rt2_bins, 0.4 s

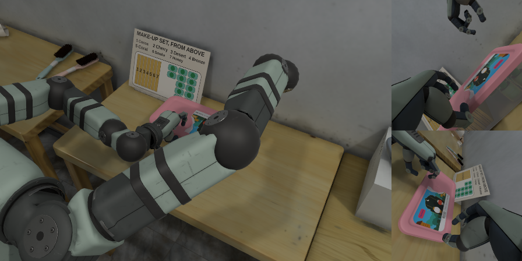R 599 -234 176, 0 -1 -100, 35 94 0, 12, tips 13 22 104, 13 57 105, 6 37 62, -8 34 55. L 505 -96 110, 54 5 -84, -84 -7 -55, 18, tips 15 -17 91, 17 -59 92, 5 -37 56, -8 -35 49. Base. Camera -13 -536 795, 56 42 -71, 59 -81 -1

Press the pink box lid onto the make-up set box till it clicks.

0 131 98 138 129 128 128 217 128 128 128 128 128 128 128 128 128 128 128 128 127 178 165 125 159 129 186 128 128 128 127 128 128 128 128 130 128 128 131 128 128 128
